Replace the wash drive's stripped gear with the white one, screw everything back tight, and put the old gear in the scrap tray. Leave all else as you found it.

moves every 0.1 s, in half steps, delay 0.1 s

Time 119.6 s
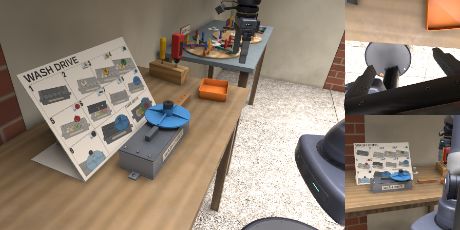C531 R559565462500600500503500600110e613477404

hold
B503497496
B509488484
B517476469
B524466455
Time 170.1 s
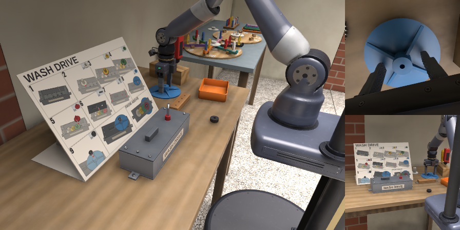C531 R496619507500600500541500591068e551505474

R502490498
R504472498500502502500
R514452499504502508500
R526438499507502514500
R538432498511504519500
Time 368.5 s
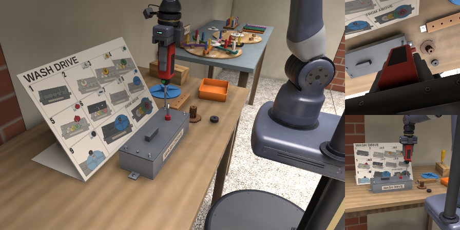C531 R499569438498600501540500592042e578479437

hold
hold
hold
R502520502
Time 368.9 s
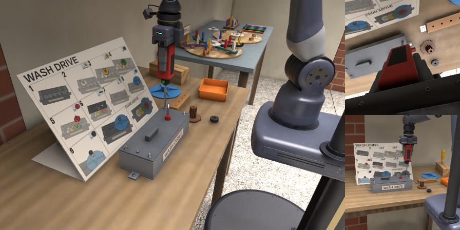C531 R499569438499600501540499592042e578479437

hold
hold
hold
hold
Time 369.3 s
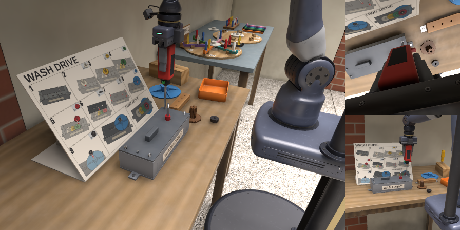C531 R499569438498600501540500592042e578479437

R502518500
hold
hold
R502518502
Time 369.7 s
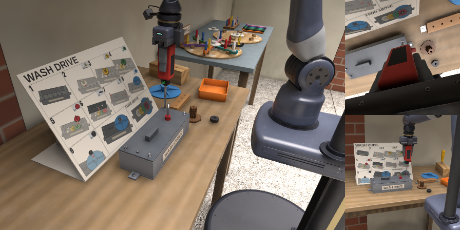C531 R499569438498600501540500592042e578479437

hold
R502518502
hold
hold
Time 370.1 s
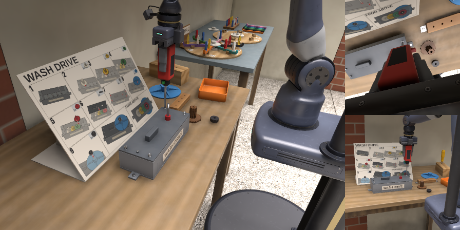C531 R499570438498600501540500592042e578479437

hold
hold
hold
hold
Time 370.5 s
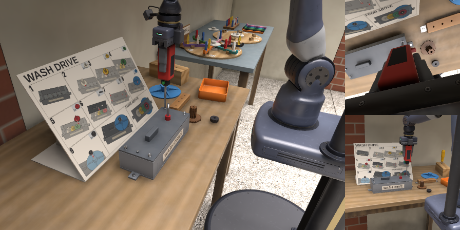C531 R499570438498600501540500592042e578479437

hold
hold
hold
hold
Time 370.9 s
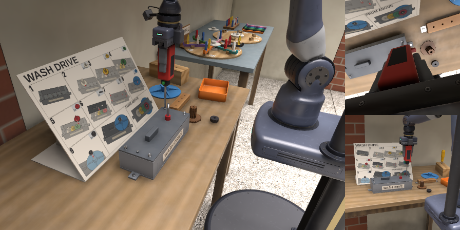C531 R499570438498600501538500592042e578479437

hold
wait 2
R502514500500504500500
R502508500500500500500
R502502500500496500500
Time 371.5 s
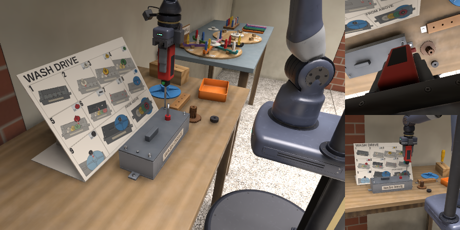C531 R499570438498600501538500593042e578479437

R502496500
R502492502
R502478500
R500462498
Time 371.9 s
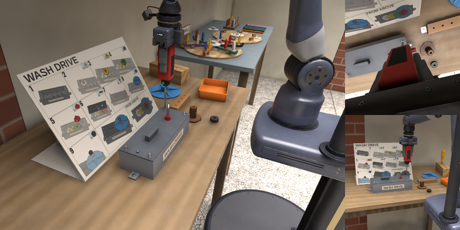C531 R499568438498600501536500593042e579479437

R495456488
R489460473
R480468453
R473480435500502500500
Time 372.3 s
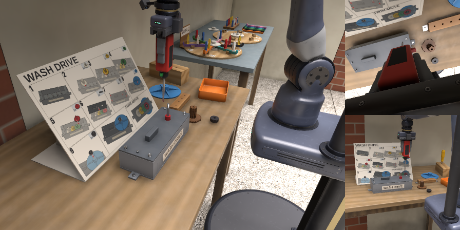C531 R496560432498600501536500593042e578479436

R464494414
R457502402500502500500
R453506391
R453506391
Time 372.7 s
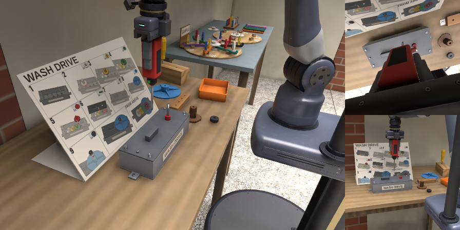C531 R487560410499600502538499593042e568484428

R457506396498502502500
R463506408
R468504422
R473502439500502500500
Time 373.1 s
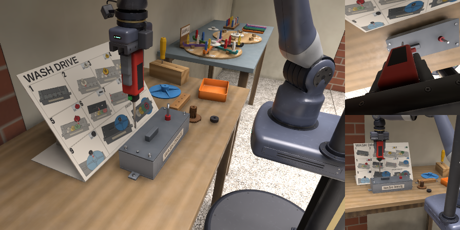C531 R478562390499600501539499592042e557492418

R482500457
R489498471
R497498486
hold
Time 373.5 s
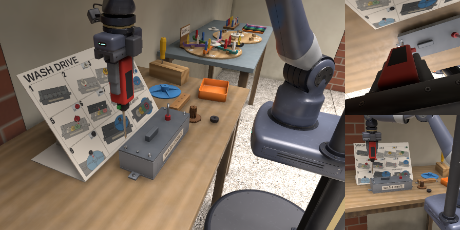C531 R475563382499600502539499592042e553496414

R502496502
hold
R502498502
R502506500
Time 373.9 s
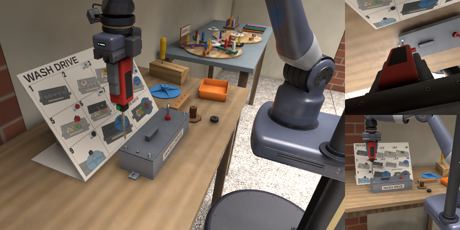C531 R475563382499600502539499592042e553496414

R502514500
R504518500
R504516500
R502514500
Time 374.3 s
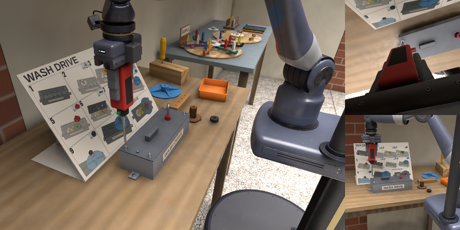C531 R475567382499600502539499592042e553497414

R502510502
R502508502
R502508502
R502514502
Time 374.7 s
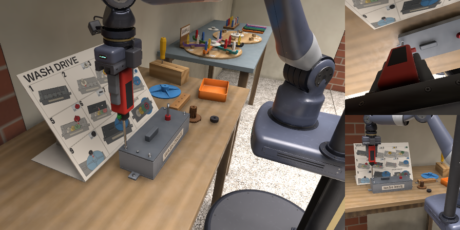C531 R475569382499600501539499592042e552497414

R502518502
R502520502
hold
hold
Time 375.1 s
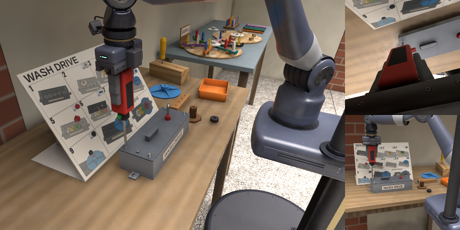C531 R475569382499600501539499592042e553497414

R500520502500500500500
hold
hold
R500520502
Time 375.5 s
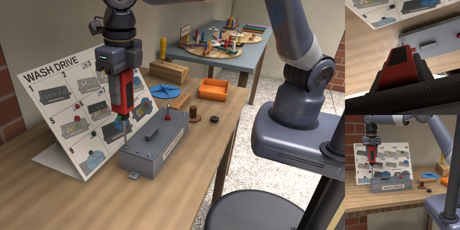C531 R475569382499600501539499592042e552497414

R500522502
hold
hold
hold
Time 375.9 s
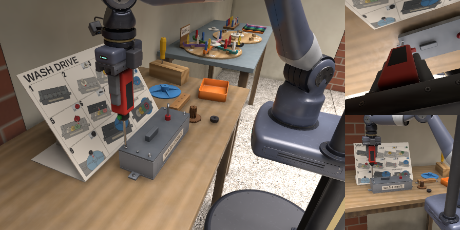C531 R475569382499600501539499592042e552497414

hold
hold
R502522502
hold
